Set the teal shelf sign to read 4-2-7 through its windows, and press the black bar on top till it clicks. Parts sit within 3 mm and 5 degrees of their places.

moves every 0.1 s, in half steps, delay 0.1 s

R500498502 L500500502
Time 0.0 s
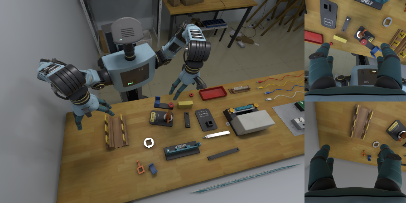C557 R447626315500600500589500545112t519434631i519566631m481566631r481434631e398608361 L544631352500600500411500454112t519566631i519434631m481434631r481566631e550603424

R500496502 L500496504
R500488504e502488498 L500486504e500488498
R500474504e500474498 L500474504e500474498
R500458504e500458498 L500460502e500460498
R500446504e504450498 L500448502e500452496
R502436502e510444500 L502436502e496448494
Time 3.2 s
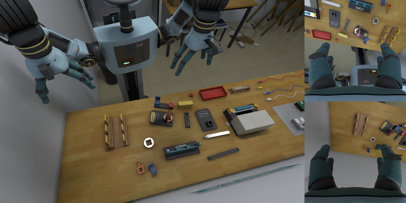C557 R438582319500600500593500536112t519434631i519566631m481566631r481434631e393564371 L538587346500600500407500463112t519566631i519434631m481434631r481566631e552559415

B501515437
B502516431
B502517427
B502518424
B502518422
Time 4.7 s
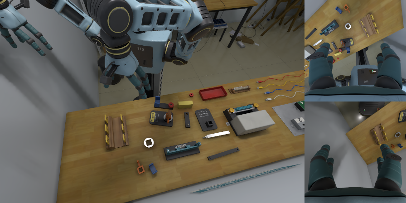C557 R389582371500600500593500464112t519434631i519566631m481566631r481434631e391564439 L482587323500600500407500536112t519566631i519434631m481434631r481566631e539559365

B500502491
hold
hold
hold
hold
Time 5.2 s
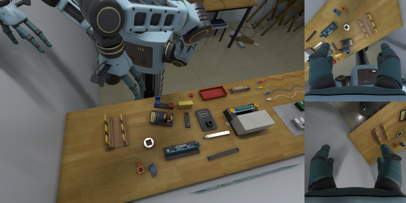C557 R388582373500600500592500461112t519434631i519566631m481566631r481434631e391564440 L479587323500600500408500538112t519566631i519434631m481434631r481566631e538559364

hold
L496514506500498500500t500490500i500510500m500510500r500490500e502506492
L488530510500494500500t500488500i500512500m500512500r500488500e506510482
L474556516500488500500t500489500i500511500m500511500r500488500e510516472
L464578519500484500500t500489500i500511500m500511500r500489500e508516474
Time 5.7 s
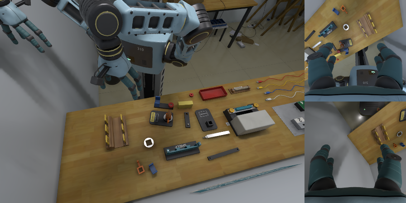C557 R388582373500600500592500462112t519434631i519566631m481566631r481434631e391564440 L477591324500600500406500535094t519555631i519444631m481444631r481556631e539560362

L456596525500482500500t500489500i500511500m500511500r500489500e502520472
L451606529500480502500t500489500i500511500m500511500r500489500e495522470
L447610531500478502500t500489500i500511500m500511500r500489500
L445612531500478502500t500489500i500511500m500511500r500489500
L445614531500478502500t500489500i500511500m500511500r500489500
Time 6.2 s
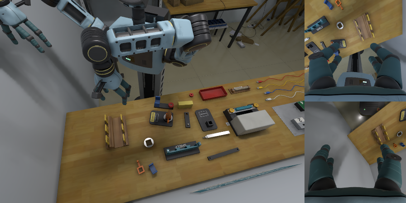C557 R388582373500600500592500461112t519434631i519566631m481566631r481434631e391564440 L466614330501600500402501521063t519539631i519459632m481459632r481541631e537564357

L445614531500478502500t500488500i500511500m500511500r500489500
L447614531500478502500t500488500i500512500m500512500r500488500e450516491
L447614531500478502500t500488500i500512500m500512500r500488500e442518495
L447614529500476502500t500494499i500511499m500511499r500489499e436522495
L445614529500476502500t500496499i500506499m500506499r500494499e432528495
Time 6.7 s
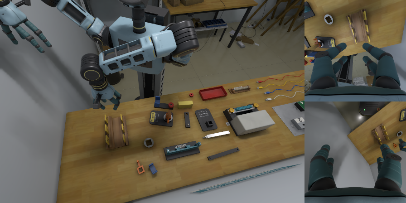C557 R388582373500600500592500461112t519434631i519566631m481566631r481434631e391564440 L454638336501600500400501505030t519522631i519475632m481475632r481525632e527568355

L445614529500478502500t500496499i500506499m500506499r500494499
L445614529500478502500t500488496i500516494m500516494r500484494
L445614529500478502500t500495499i500508498m500508498r500492498
L447614529498478502500t500503501i500498501m500498501r500502501e430562489
L454608527498480502500i500493503m500493503e440572479
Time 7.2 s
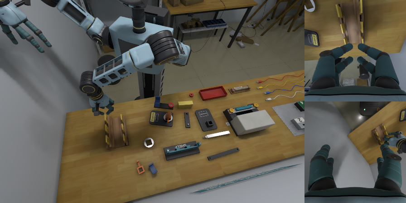C557 R388582373500600500592500461112t519434631i519566631m481566631r481434631e391564440 L442663342501600500401501488013t519515629i519486629m481486629r481514629e511577354

L460598523500482502500e452578475
L472576516500488502500e468568475
L484556510500492502500e480554480
L492530504e492534486
Le496518492
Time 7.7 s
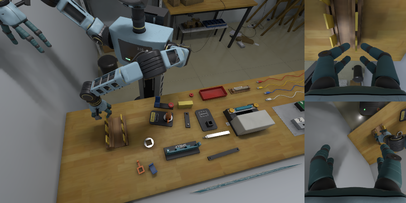C557 R388582373500600500592500461112t519434631i519566631m481566631r481434631e391564440 L435679345500600501402500479023t519520631i519480631m481480631r481520631e504590349

hold
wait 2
L504500502
hold
L504504502
L502514500498500500500e496516494
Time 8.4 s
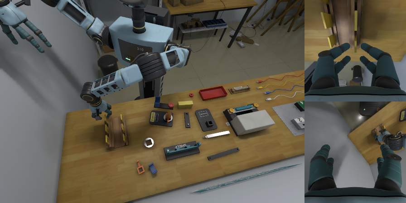C557 R388582373500600500592500461112t519434631i519566631m481566631r481434631e391564440 L435679345500600500402500479023t519520631i519480631m481480631r481520631e504590349

L502526500e496528488
L502538500e494534488
L502540500t500496500i500505500m500505500r500495500e492532492
L502534502
L502524502t500495500i500505500m500505500
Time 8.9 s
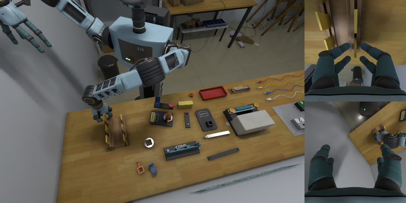C557 R388582373500600500592500461112t519434631i519566631m481566631r481434631e391564440 L435687345500600500402500479018t519517631i519483631m481483631r481517631e503596347

Lt500495500i500505500m500505500r500495500
Lt500495500i500505500m500505500r500495500
Lt500495500i500505500m500505500r500495500
Lt500495500i500505500m500505500r500495500
Lt500495500i500505500m500505500r500495500
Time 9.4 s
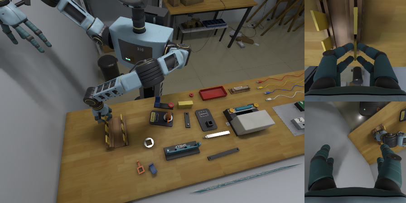C557 R388582373500600500592500461112t519434631i519566631m481566631r481434631e391564440 L435688345500600500402500479005t519510631i519490631m481490631r481511631e503597347

Lt500499500i500501500m500505500r500495500
Lt500496498i500507497m500507497r500494497
Lt500492496i500514493m500514493r500487493
Lt500488493i500520489m500519489r500481489
L504500502t500488494i500519490
Lt500489495
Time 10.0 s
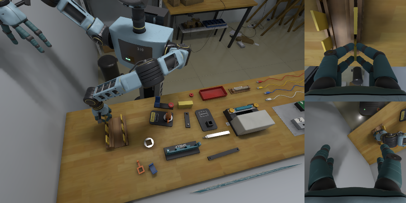C557 R388582373500600500592500461112t519434631i519566631m481566631r481434631e391564440 L435688345500600500402500479000t519508630i519492631m481492631r481509631e503597347

L506498502i500518491r500482491
hold
hold
hold
L502482500
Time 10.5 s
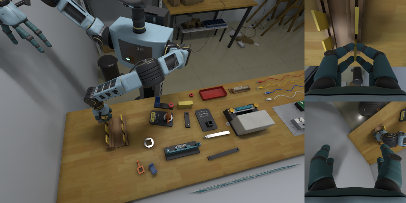C557 R388582373500600500592500461112t519434631i519566631m481566631r481434631e391564440 L436688345500600500402500479000t519508630i519492631m481492631r481509631e503597347

L502462500
L508430498500498500500
L518410494500494500500
L544406479500484500500
L575420461500474500500
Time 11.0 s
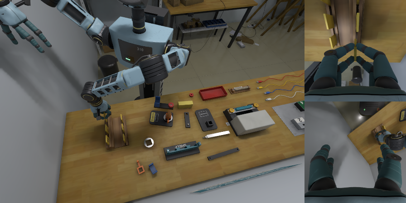C557 R388582373500600500592500461112t519434631i519566631m481566631r481434631e391564440 L437677344500600499403500477000t519508630i519492631m481492631r481509631e506591347

L601444448500464500500
L615468440502458500500
L621484438502454498500e598468486
L625494438502454498500e602484484
L625498440500454498500e612506476
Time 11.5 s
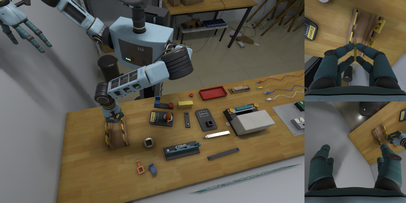C557 R388582373500600500592500461112t519434631i519566631m481566631r481434631e391564440 L461667331499600500414499448000t519508630i519492631m481492631r481509631e530580343

L627500442500454498500e625532470
L629502444500454498500e633552472
L631502446500454498500e630554486
L631502450500452498500e628556498
L631502454500452498500e622558510
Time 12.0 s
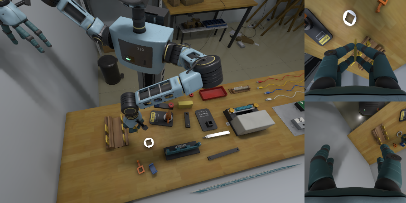C557 R388582373500600500592500461112t519434631i519566631m481566631r481434631e391564440 L488667319499600500436499423000t519508630i519492631m481492631r481509631e559589339

L633502458500452498500e618558522
L635502460500454498500e611560532
L637502464500454498500e605558542
L637502470500454498500e597556550
L636502476500452498500e589560556
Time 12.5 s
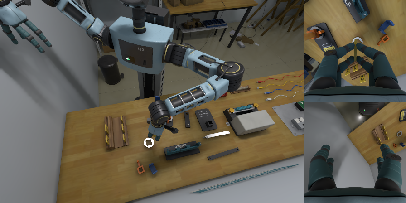C557 R388582373500600500592500461112t519434631i519566631m481566631r481434631e391564440 L513667311499600500463499407000t519508630i519492631m481492631r481509631e579599344

L636502480500452498500e581558561
L638502482500452498500
L638502484502454498500
L638510484502454496500
L632520486500456496500
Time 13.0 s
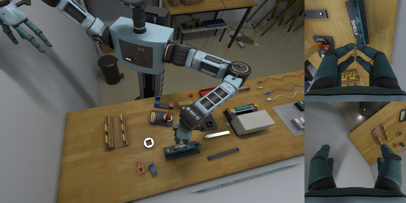C557 R388582373500600500592500461112t519434631i519566631m481566631r481434631e391564440 L545667307498600500500500400000t519508630i519492631m481492631r481509631e599614361

L614542488500462496500
L590560492500470498500
L556564495500480498500
L530554499
L512532502
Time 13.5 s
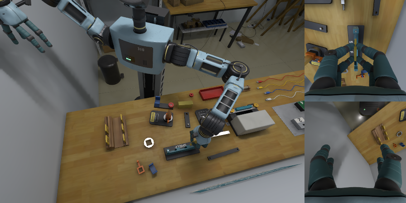C557 R389582373500600500592500461112t519434631i519566631m481566631r481434631e391564440 L562678304499600500520500402000t519508630i519492631m481492631r481509631e604620369

hold
L500504504
hold
hold
hold
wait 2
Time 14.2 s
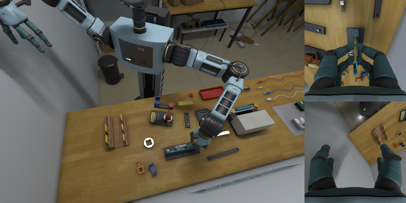C557 R388582373500600500592500461112t519434631i519566631m481566631r481434631e391564440 L563680304500600500520500402000t519508630i519492631m481492631r481509631e604621369

L498496502
hold
hold
L498498504
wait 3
L502502502
L504506502502500500500
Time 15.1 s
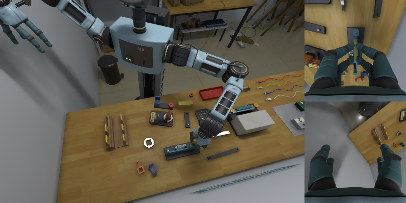C557 R388582373500600500592500461112t519434631i519566631m481566631r481434631e391564440 L562680305500600500520500402000t519508630i519492631m481492631r481509631e604621369

L506508502504500500500
L506510502
L504510502
L500512502
L500512502
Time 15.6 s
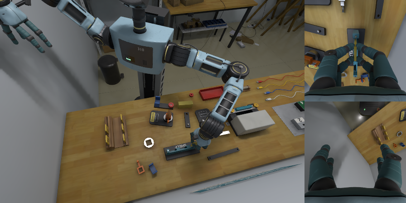C557 R388582373500600500592500461112t519434631i519566631m481566631r481434631e391564440 L563682305500600502520502402000t519508630i519492631m481492631r481509631e604621369

L500512502
L500512502t500490496m500518490
L500514502
L500514502
L498512502
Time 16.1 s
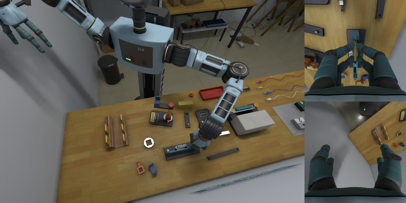C557 R388582373500600500592500461112t519434631i519566631m481566631r481434631e391564440 L563686305500600502520502402000t519509630i519492631m481492631r481509631e604621368

L498512502
L500512504
L500514504
L500514502
L500512502
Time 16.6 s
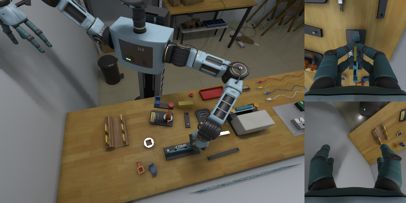C557 R388582373500600500592500461112t519434631i519566631m481566631r481434631e391564440 L563689305500600502520502402000t519509630i519492630m481492631r481509631e603620368

L500512502
L500512502
L500512502
L500514502
L500514502
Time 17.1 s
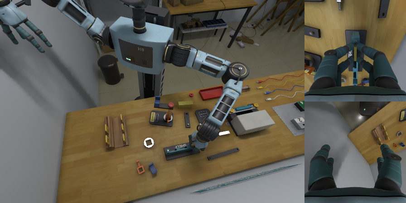C557 R388582373500600500592500461112t519434631i519566631m481566631r481434631e391564440 L563692305500600502520502402000t519509630i519492630m481492631r481509631e603620367

hold
hold
hold
hold
Lt500495498i500509496m500509496r500491496
